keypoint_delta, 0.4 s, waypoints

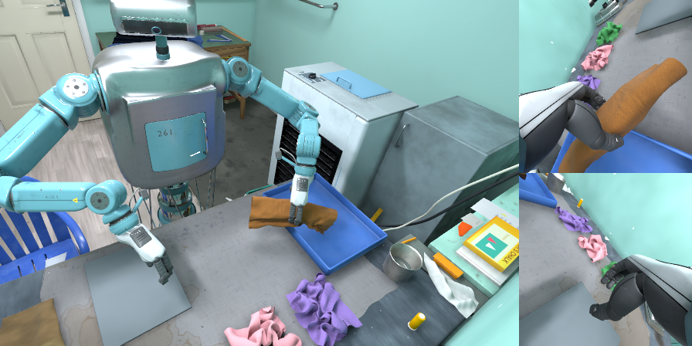R -195 682 417, 7 100 -5, 78 -9 -62, 45, tips 15 17 124, 21 76 125, 4 77 125. L 174 700 663, 1 99 15, 6 -15 99, 58, tips 15 -9 124, 21 -83 125, 4 -83 125. Base. Camera 814, 6 64 77, 100 -9 0

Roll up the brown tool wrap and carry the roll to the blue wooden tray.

R500500500496500503503499497t500500500i500500500m500500500 L541501524526496494499499529t501483498i500511499m500508499 B500500500
